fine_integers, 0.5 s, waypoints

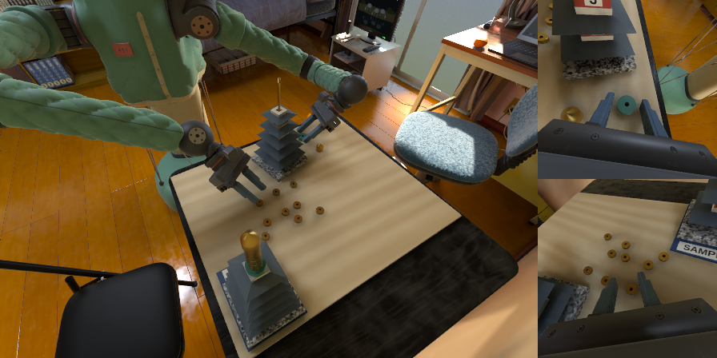R 749 334 803, 43 61 -67, 82 -57 0, 35. L 508 533 767, 6 -74 -67, -100 -9 0, 46. Camera 1132 310 1319, -63 9 -77, 19 98 -4
74869,33403,80268,-22770,-11882,-10176,3544,50752,53311,76657,18118,-16547,8024,4551

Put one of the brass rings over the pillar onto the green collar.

74878,33395,80263,-22772,-11882,-10175,3544,50735,53312,76692,18091,-16567,8115,2551
